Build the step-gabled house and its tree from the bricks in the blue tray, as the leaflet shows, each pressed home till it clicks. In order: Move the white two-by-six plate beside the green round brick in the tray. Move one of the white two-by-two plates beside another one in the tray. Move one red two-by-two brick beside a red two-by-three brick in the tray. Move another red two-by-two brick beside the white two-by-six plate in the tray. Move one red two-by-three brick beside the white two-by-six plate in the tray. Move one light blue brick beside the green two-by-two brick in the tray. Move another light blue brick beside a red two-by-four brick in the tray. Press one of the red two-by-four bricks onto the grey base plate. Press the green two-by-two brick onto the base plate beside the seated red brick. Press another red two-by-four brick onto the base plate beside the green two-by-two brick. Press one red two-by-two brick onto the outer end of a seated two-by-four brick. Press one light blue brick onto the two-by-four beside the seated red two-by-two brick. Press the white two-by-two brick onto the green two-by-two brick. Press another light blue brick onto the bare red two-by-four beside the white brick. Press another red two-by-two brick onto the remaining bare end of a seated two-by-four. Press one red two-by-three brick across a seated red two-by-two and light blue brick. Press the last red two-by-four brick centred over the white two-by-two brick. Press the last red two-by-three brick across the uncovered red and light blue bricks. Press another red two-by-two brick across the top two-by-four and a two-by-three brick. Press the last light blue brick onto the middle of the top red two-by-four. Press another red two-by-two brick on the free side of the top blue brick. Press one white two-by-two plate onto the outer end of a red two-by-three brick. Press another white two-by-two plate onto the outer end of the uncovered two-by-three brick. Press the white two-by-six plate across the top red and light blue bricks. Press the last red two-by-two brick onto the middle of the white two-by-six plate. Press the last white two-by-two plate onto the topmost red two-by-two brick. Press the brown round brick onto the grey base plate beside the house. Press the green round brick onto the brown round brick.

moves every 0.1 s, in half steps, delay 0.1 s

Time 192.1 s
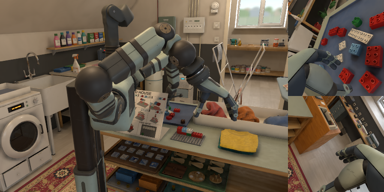C518 R549567400499600500599501489081t513490603i518589604m503590605r489590602e468539384 L530656642500600500550500413044t513489604i520432606m505433605r492466555e532550586

L397500547500484500500
L400502544500486500500
L402506540502490501500
L409512533502492501500
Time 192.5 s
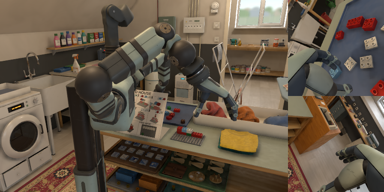C518 R549567400499600500599501489081t513490603i518589604m503590605r489590602e468539384 L508656652500600499559500420044t513489604i520432606m505433605r492466555e525550597

L427522526
L447530519501498498500
L469528509
L485524504
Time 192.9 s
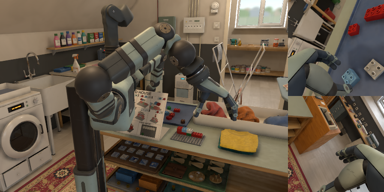C518 R549567400499600500599501489081t513490603i518589604m503590605r489590602e468539384 L494661657500600500562500421044t513489604i520432606m505433605r492466555e520555604

hold
L498506499
hold
hold
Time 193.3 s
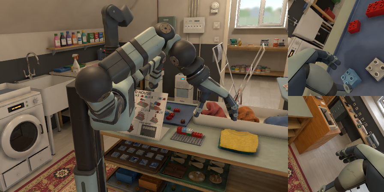C518 R549567400499600500599501489081t513490603i518589604m503590605r489590602e468539384 L494663658500600500562500421044t513489604i520432606m505433605r492466555e520556605

hold
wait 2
L498502496
hold
hold
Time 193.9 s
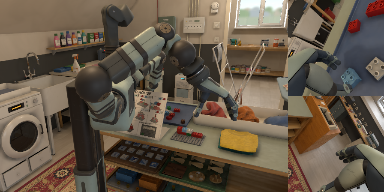C518 R549567400499600500599501489081t513490603i518589604m503590605r489590602e468539384 L494664657500600500562500421044t513489604i520432606m505433605r492466555e520556605

hold
L498510499
L497518498
L496526499
L497530500
